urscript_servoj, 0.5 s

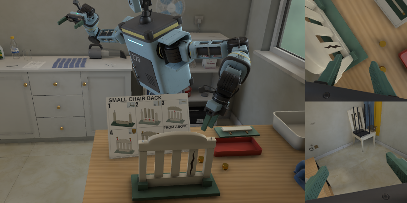R joints 71 68 -10 134 -101 65 22, 451 -261 539, 81 51 -29, 55 -83 9, 110. L joints 86 124 -82 95 116 -70 71, 194 691 252, 25 -13 -96, -94 -26 -21, 53. Torso joints 466. Base. Camera 912 1336 812, -51 -75 -43, -83 55 3
servoj([1.2370, 1.1905, -0.1699, 2.3349, -1.7654, 1.1323, 0.3766]) # right
rq_move(0) # right
servoj([1.5079, 2.1600, -1.4391, 1.6520, 2.0281, -1.2188, 1.2353]) # left
rq_move(133) # left
set_torso([0.466])
set_base([0.000, 0.000, 0.0000])

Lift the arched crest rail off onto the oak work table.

servoj([1.2338, 1.1911, -0.1693, 2.3349, -1.7653, 1.1306, 0.3758]) # right
servoj([1.4082, 1.9051, -1.1667, 1.4473, 2.1274, -1.2575, 2.0068]) # left
set_base([0.000, 0.000, 0.0001])
